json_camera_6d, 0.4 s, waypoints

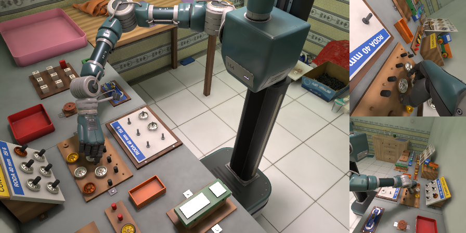R -274 125 901, -30 79 53, 51 60 -61, 34, tips 15 13 124, 15 81 126, 7 43 75, -10 41 66, -22 39 60. Base. Camera 765, 0 -70 -71
{"arm": {"position": [-0.274, 0.125, 0.901], "rotation": [0.806, -0.086, 0.586, 0.511, 0.602, -0.614], "gripper": 0.034, "thumb": [0.015, 0.013, 0.124], "index": [0.015, 0.081, 0.126], "middle": [0.007, 0.043, 0.075], "ring": [-0.010, 0.041, 0.066], "little": [-0.022, 0.039, 0.060]}, "base": [0.000, 0.000, 0.000]}

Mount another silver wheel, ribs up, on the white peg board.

{"arm": {"position": [-0.274, 0.131, 0.907], "rotation": [0.806, -0.084, 0.586, 0.510, 0.602, -0.615], "gripper": 0.024, "thumb": [0.015, 0.019, 0.124], "index": [0.015, 0.071, 0.125], "middle": [0.007, 0.044, 0.074], "ring": [-0.010, 0.041, 0.066], "little": [-0.021, 0.039, 0.060]}, "base": [0.000, 0.000, 0.000]}
